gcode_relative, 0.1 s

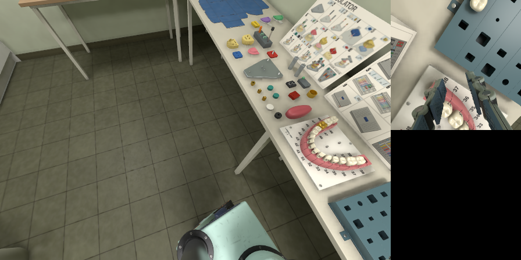R 565 -20 123, 0 0 -100, -80 -60 0, 37. Base. Camera -47 192 614, 24 43 -87, 87 -49 0

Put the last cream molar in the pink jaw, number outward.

G91 G1 X2.5 Y-24.5 Z-1.3 A0.0 B0.1 C-9.1 S36.7
